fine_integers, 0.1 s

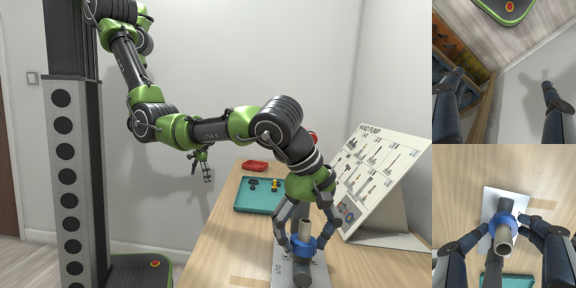R 527 -634 840, -2 0 -100, -100 8 2, 47, tips 0 -33 145, 12 31 146, -12 31 146. L 379 252 688, 0 0 -100, -50 87 0, 126, tips 0 75 145, 12 -74 147, -12 -74 147. Camera 306 -1046 1103, 12 98 -18, 99 -11 3
52699,-63358,83971,21281,-22996,-219,4719,0,-3325,14489,1152,3106,14612,-1151,3103,14607,37895,25155,68802,8079,-30318,-22,12610,0,7518,14543,1151,-7409,14653,-1151,-7408,14653

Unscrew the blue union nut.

52815,-63304,84042,15498,-27359,10,3982,0,-2925,14589,1152,2691,14713,-1151,2689,14708,37913,25143,68795,8077,-30319,-18,12610,0,7519,14543,1151,-7410,14652,-1151,-7410,14652
